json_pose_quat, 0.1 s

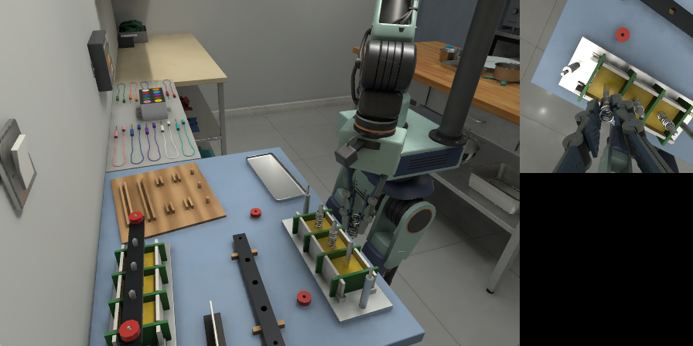R 296 334 171, 2 1 -100, 71 -70 1, 16. Base. Camera 615 760 586, -25 -81 -53, -96 30 1
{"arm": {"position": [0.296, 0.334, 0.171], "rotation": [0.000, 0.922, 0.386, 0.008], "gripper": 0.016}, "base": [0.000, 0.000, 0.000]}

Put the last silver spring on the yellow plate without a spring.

{"arm": {"position": [0.297, 0.334, 0.164], "rotation": [-0.003, 0.922, 0.386, 0.009], "gripper": 0.013}}
